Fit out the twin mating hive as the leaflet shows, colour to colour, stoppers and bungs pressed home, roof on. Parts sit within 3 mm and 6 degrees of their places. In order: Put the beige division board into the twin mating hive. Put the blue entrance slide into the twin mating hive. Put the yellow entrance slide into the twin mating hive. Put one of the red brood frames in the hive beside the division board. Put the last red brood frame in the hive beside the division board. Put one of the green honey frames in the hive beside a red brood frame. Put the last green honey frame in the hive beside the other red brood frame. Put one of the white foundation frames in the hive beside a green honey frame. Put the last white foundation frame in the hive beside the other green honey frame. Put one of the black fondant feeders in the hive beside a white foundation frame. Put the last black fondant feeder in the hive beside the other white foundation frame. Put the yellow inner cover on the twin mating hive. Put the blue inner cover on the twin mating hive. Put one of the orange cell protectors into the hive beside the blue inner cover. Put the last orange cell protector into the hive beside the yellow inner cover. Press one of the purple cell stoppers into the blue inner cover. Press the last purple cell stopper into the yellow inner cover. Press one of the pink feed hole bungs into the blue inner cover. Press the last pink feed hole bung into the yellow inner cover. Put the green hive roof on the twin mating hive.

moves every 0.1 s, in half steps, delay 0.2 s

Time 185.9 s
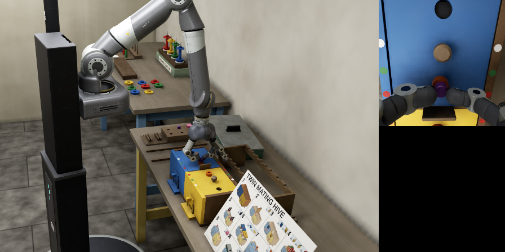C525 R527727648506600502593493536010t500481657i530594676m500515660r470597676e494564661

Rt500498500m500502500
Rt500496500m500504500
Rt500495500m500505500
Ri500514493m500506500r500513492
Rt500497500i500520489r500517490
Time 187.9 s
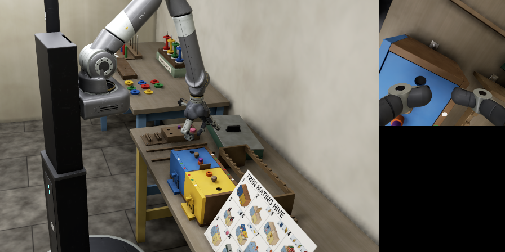C525 R519718687504600505561494579024t500475658i530623659m500522660r470621660e478558686

R479518606502466501500e482522556
R479518606501466498500e477526560
R479518606501468498500e477526556
R480518604502468501500e479528552
R480518604502466501500
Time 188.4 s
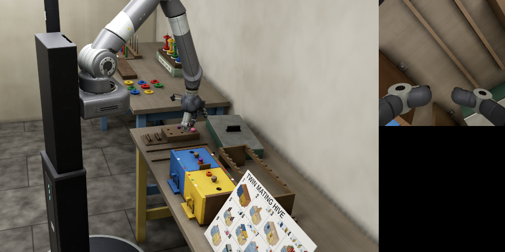C525 R513723716502600505531494595024t500475658i530622659m500522660r470625657e472564702

R480518604501466498500
R479518603501468498500
R479518606502468501500
R482518605502466501500
R480518604501466498500
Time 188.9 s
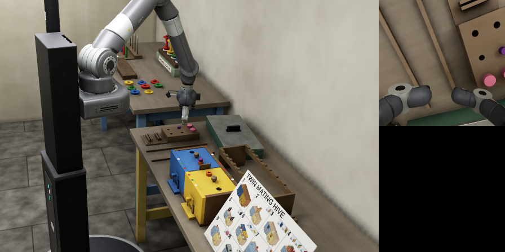C525 R508727743500600506502494600024t500475658i530622659m500522660r470625657e467572714

R479522603501468498500e478548545
R479532597502470501500e486558542
R486552573502478501500
R492568547503486499500
R496562522503492499500
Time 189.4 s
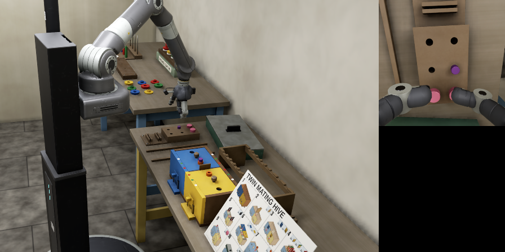C525 R502734771498600505471494596024t500475658i530622659m500522660r470625657e461586726

R500544504
R503520499
hold
hold
R499500497
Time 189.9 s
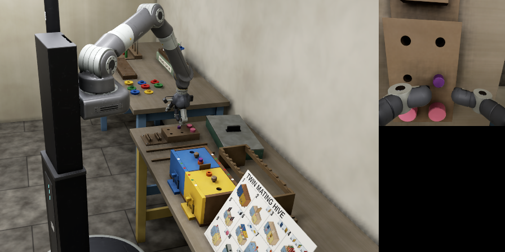C525 R501747778498600506464494593024t500475658i530622659m500522660r470625657e463598731

R501502498
R500514500
R498526499
R499530497
R501524498
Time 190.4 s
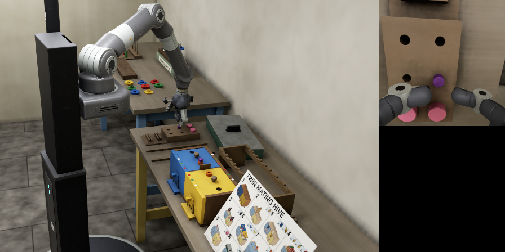C525 R501749778498600506464494593024t500475658i530622659m500522660r470625657e464599731

R501514498
hold
hold
R500498500t500504500i500502498m500495500
Rt500505500
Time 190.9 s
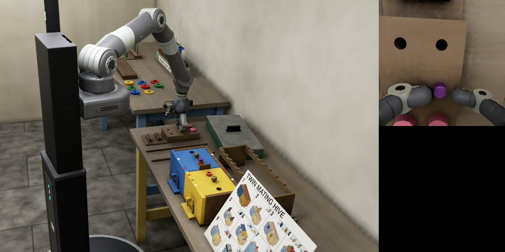C525 R501754778498600506464494593024t500475658i530622659m500522660r470625657e465603732

R500500500m500495500
Rt500504500i500503497m500495500
Rt500503500m500495500
Rt500498500m500495500
Rt500499500m500499499
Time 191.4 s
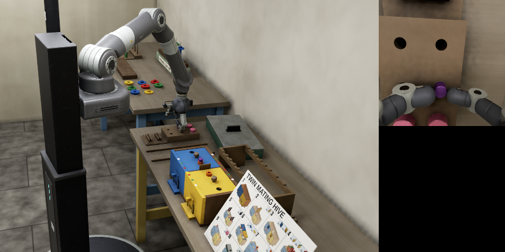C525 R501754778498600506464494593012t500480658i530621660m500516660r470625657e465603732

Rt500502498i500502498m500495497r500497502
Ri500501499m500496497r500496504
Rt500504498i500500499m500496498r500494505
Ri500500499m500495498r500494505
Rt500505498i500500499
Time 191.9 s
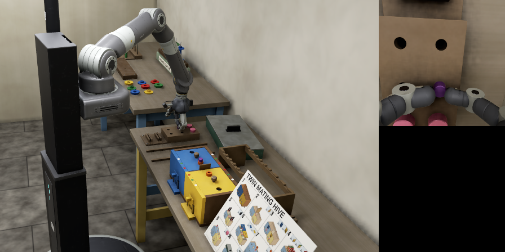C525 R501754778498600506464494593011t500480657i530619662m500514660r470621660e465603732

Ri500501499m500493497r500495504
R500498500t500506498r500495503
R500482500m500491496
R501462494500502500500t500507497m500490495r500498501
R506444474500510500500m500489494
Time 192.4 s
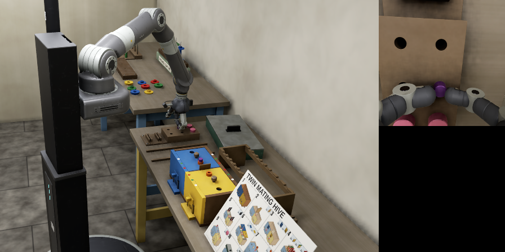C525 R501752778498600506464494593010t500480658i530614666m500514660r470613666e465602732

R511438450500520500500t500508496m500488494r500499501
R517450424500532500500m500487493e501436471
R521466408499538502500t500509496i500503497
R521472401499540502500t500509495m500486492r500498501
R524474401500540500500
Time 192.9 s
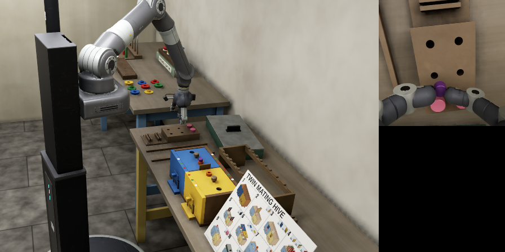C525 R504740765499600507483493598010t500480658i530613666m500514661r470612667e464588726

R521474401498542499500t500510495i500504497m500484491r500498501
R521474403497542501500
R521474403499540502500t500511494i500504497m500483490r500498501
R521474401499540502500e517464457
R522474400499540502500t500512493i500502498m500481489r500498502e510466461
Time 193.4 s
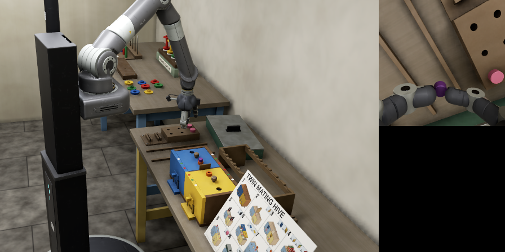C525 R510732737502600507522493597010t500481658i530612667m500514661r470609668e470575714

R521474403500540500500e513468455
R522474404498540499500i500502498m500480488r500497502e514470453
R523474402497540501500t500513492i500503498m500479487e513472455
R522476401499538502500e513476455
R521478401500536500500t500514492m500478486r500498501
